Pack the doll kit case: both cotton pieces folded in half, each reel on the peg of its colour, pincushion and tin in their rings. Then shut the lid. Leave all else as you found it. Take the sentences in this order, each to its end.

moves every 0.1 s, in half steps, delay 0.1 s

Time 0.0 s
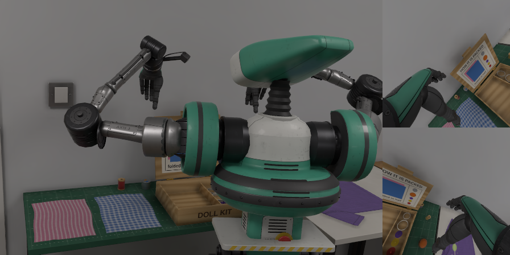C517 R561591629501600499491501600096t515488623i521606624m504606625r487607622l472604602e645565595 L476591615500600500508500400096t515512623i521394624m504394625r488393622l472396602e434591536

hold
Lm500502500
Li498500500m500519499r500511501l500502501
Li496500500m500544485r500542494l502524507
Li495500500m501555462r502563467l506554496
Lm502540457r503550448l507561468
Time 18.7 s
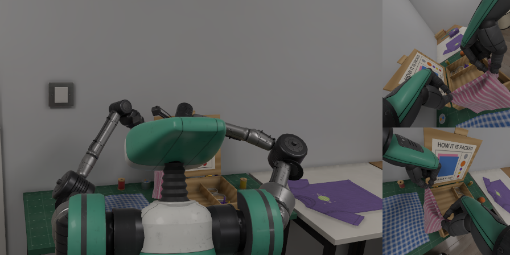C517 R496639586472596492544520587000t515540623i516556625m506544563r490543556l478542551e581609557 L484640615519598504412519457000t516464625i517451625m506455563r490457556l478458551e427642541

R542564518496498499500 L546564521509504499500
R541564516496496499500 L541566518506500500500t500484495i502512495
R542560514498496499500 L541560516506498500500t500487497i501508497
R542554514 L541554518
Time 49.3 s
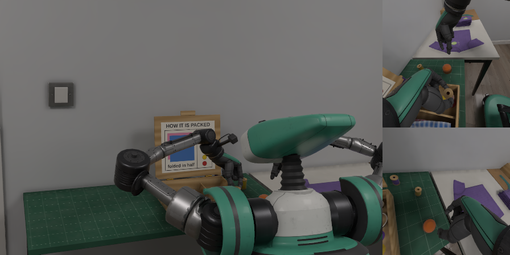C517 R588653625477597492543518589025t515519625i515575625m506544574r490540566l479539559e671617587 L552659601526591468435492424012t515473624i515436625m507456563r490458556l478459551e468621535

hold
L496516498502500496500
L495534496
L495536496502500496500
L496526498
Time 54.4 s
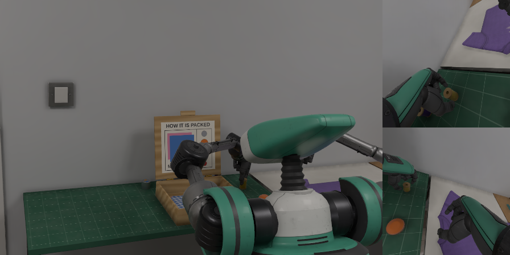C517 R610651635489599490508511599025t515519625i515575625m506544574r490540566l479539559e686626576 L567674658503600508461509408025t515480624i515426626m506456574r490460566l478461560e507620562

Lt500495500i500506499
Lt500495500
Lt500496500i500504500
Lt500496500i500503500
Lt500496500i500503500
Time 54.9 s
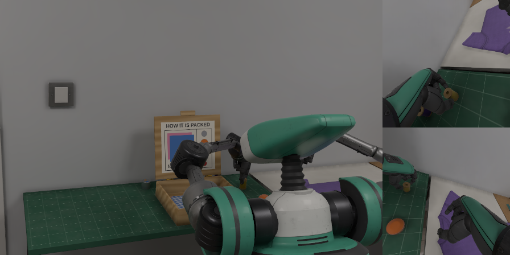C517 R610651635489599490508511599025t515519625i515575625m506544574r490540566l479539559e686626576 L567674659503600508461509408016t515475624i515432625m506456574r490460566l478461560e507620562

Lt500496500i500504500
Lt500501500i500499500
Lt500496499i500504499m500500499r500500499l501500499
Lt500490497i501510497m500500497r500500497l501500497
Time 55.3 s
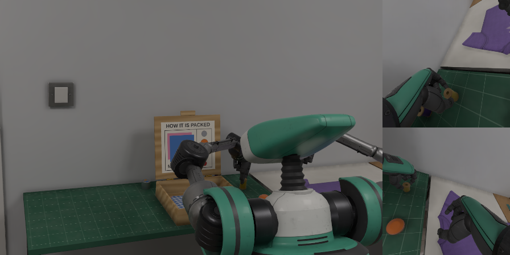C517 R610651635489599490508511599025t515519625i515575625m506544574r490540566l479539559e686626576 L567674659503600508461509408014t515473624i515433625m506456574r490460566l479461560e507620562

L500498500t501486496i502513496
L500488500m500500497r500500497l501500497
L501472498t501487497m500500497r500500497l501499497
L499452488499502497500i501512497m500500497
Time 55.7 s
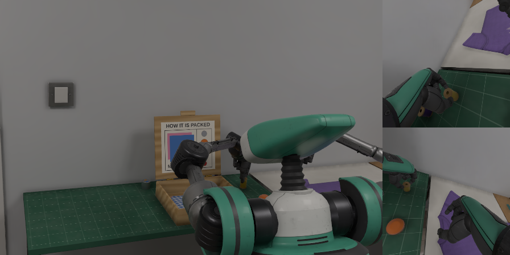C517 R610651635489599490508511599025t515519625i515575625m506544574r490540566l479539559e686626576 L567673659503600508461509408011t515471624i516434625m506456571r490460563l479461556e507620562

L492438474498504495500m500500497r500500497l500500498e475472486
L481444450495510491500m500500497l500500498e445468470
L471456425492514488500m500500497r500499497l500500498
L466468412490514484500
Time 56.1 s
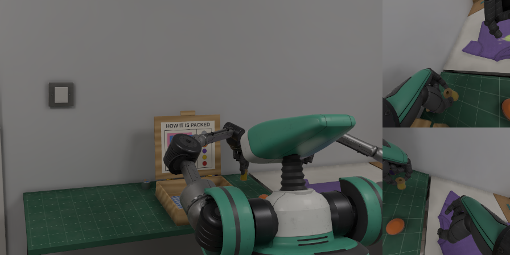C517 R610651635489599490508511599025t515519625i515575625m506544574r490540566l479539559e686626576 L564662651508600506457509410011t515471624i515434625m506456567r490460559l479460553e502615559

L466472407490514484500m500500497r500499498l500499498
L466474405493514490500
L466476405497510497500m500499498r499499498e428490441
L465482405500506504500e440476433
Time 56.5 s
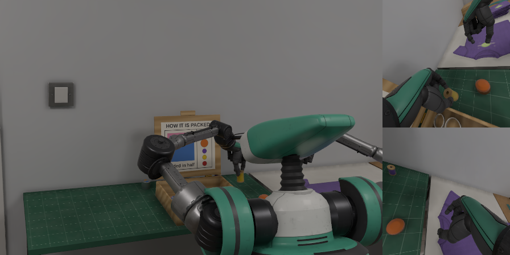C517 R610651635489599490508511599025t515519625i515575625m506544574r490540566l479539559e686625576 L556655629517599500449509414011t515471624i515434625m506456563r490459557l479459551e479613545

L465488405506502511500r500499499l500499500
L466498412509498515500
L471502425510496518500
L480518451505498513500
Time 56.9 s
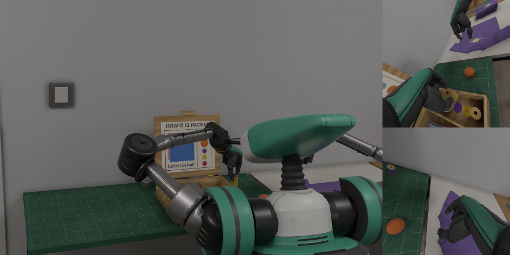C517 R610651635489599490508511599025t515519625i515575625m506544574r490540566l479539559e686625576 L549654611507600506449509415011t515471624i515434625m506455563r490458556l478458551e469608530

L491530476502498505500
L499524493499500502500
L501510498
hold
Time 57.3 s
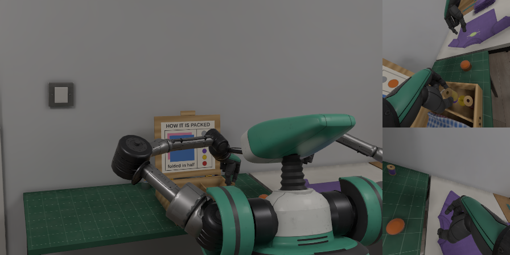C517 R610651635489599490508511599025t515519625i515575625m506544574r490540566l479539559e686625576 L548658608505600507449509415011t515471624i515434625m506455563r490458556l478458551e468609528

hold
L500498500
hold
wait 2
L500518500499500502500
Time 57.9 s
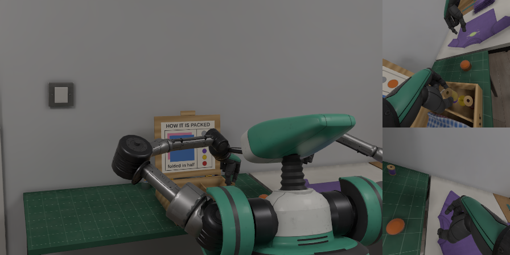C517 R610651635489599490508511599025t515519625i515575625m506544574r490540566l479539559e686625576 L548658608505600507449508415011t515471624i515434625m506455563r490458556l478458551e468609529

L501536503497500503500e505502509
L501536503
L499524502
L498518499
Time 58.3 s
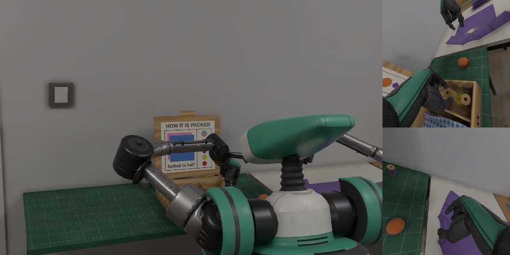C517 R610651635489599490508511599025t515519625i515575625m506544574r490540566l479539559e686626576 L548664609503600505449506414011t515471624i515434625m506455563r490458556l478458551e468610530

L499518497
L500520500
L500522500
L500526500
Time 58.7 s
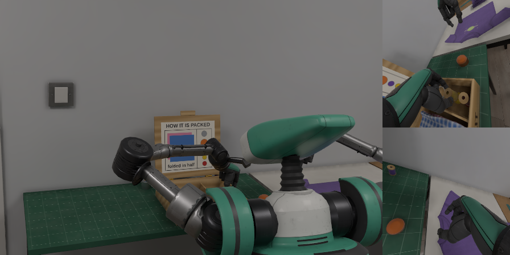C517 R610651635489599490508511599025t515519625i515575625m506544574r490540566l479539559e686626576 L548668609503600505449506414011t515471624i515434625m506455563r490458556l478458551e468612531

L500524500
L501514498
L501506498
hold
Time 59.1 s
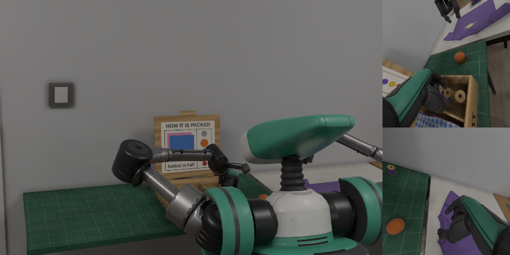C517 R610651635489599490508511599025t515519625i515575625m506544574r490540566l479539559e686626576 L548672608503600505449506415011t515471624i515434625m506455563r490458556l478458551e468613531

hold
R478502510502494501500 Lt500491498i501509498
R454504523504488502500e477484522 L500496500t500497499i500503499
R431504536505482503500 L499482502t500501500i500499500
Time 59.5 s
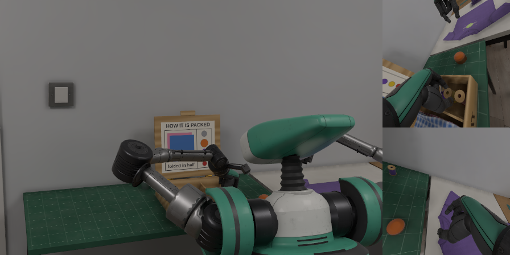C517 R607652636489599491505510599025t515519625i515575625m506544574r490540566l479539559e683624579 L548672608503600505449506414012t515471624i515434625m506455563r490458556l478458551e468613531

R416504545509478504500 L498462499t500501500i500499500
R408508548508476506500 L493438497499496502500t500501500i500498500e502474486
R408506548508476506500 L481426493498492504500t500502500i500498500e502466477
R408504548508476506500 L448442485498484508500t500506500i500495500m500500502r500501501l500501501
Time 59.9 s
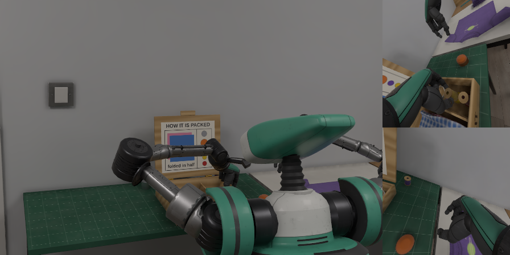C517 R589653646488599493489505599025t515519625i515575625m506544574r490540566l479539559e672621588 L547663608502600505450506413015t515473624i515432625m506455563r490458556l478458551e468608528

R405508549508478506500 L416472477497476512500m500501506r500503503l500501504
R404506551509478509500 L398484473496474509500m500502507r500501506l500501503
R405508549509476509500 L396486472496478505500t500502500m500501507r500501505l501501506e466514431
R407508550507476508500 L396484472497484501500m500500505l501501504e465522427
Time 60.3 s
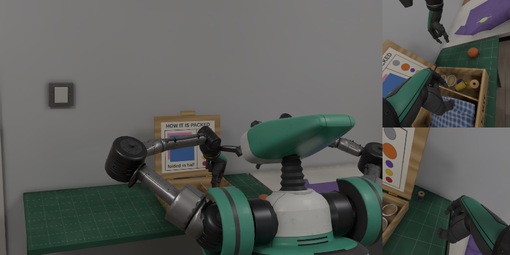C517 R569655657484599496472500596025t515519625i515575625m506544574r490540566l479539559e657621596 L529656604496600503465501406022t515479624i515427625m506457569r490460561l478460554e462609516

R409506550507476508500 L396484472499488497500m500500504r500500502l501501504e467530423
R413506546507478510500 L396484472501492494500m500500502r500500502l500500502
R423512539506482507500 L402484475502494492500r500500502
R445524528504488506500 L420484479501496494500r500500502l500500501
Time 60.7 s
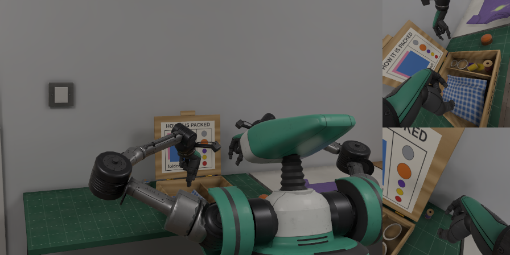C517 R550656667480598496456494590025t515519625i515575625m506544574r490540566l479539559e641624601 L507653598499600503473503404022t515479624i515427625m506457574r490460564l479461559e455617500

R469530514 L443488485
R489522504 L473494492500498500500r500500501
R497508501502500501500
L501500498500500500500
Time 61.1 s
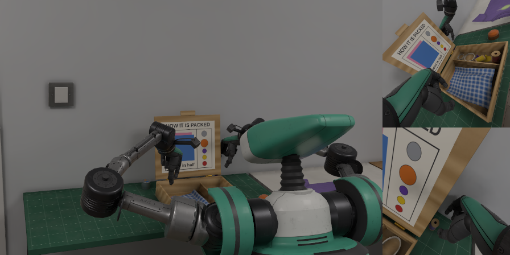C517 R544661669478598497453492588025t515519625i515575625m506544574r490540566l479539559e637626602 L497651596501600503474504403022t515479624i515427625m506457574r490460565l479461560e454621495

hold
R501498498
L500498500
hold
hold
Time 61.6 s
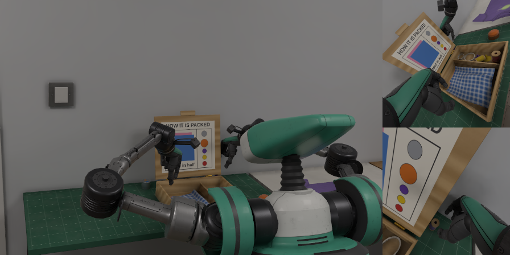C517 R544661669478598497453492588025t515519625i515575625m506544574r490540566l479539559e637626602 L496651596501600503474504403022t515479624i515427625m506457574r490460566l479461560e454621495

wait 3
R502498501
hold
R500500500
hold
hold
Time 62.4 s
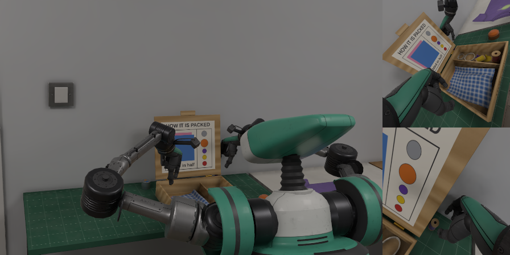C517 R544661670478598497453492588025t515519625i515575625m506544574r490540566l479539559e637626602 L497651596501600503474504403022t515479624i515427625m506457574r490460566l479461560e454621495

R500498500 L525504507505502504500t500498500i500501500
L552508515509502509500t501493499i501506499m500500499r500499499l500500499
L579512521513504515500t500498500i500501500m500500501r500500501l501500500e513466539
L594514526516506518500t500502500
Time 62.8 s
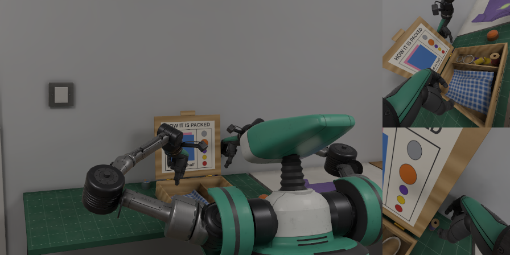C517 R544661670478598497453492588025t515519625i515575625m506544574r490540566l479539559e637626602 L503652598497600508473507404017t516476624i516430625m506457573r490460565l479461559e455619498

L604516528519508520500
L607516530520508518500
L606516529521508516500e542456581
L604518528519508515500
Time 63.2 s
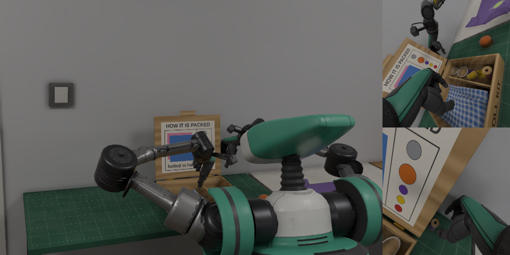C517 R544661670478598497453492588025t515519625i515575625m506544574r490540566l479539559e637626602 L528656605483596523465516408021t515479624i515428625m506457574r491460566l479461560e462608516

L598520525518508517500
L586522524517508515500
L554530516511506509500e538494552
L523538506e517506530
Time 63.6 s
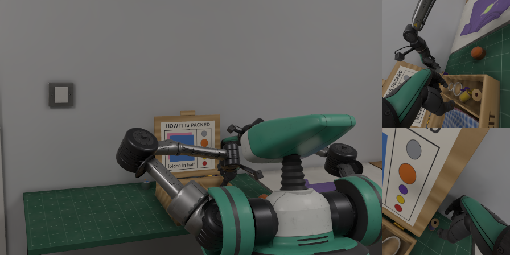C517 R544661670478598497453492588025t515519625i515575625m506544574r490540566l479539559e637626602 L544660610475591534458522412022t515479624i515428625m506457574r491460566l479461560e471604529

L506526501502500501500e505506513
hold
hold
hold
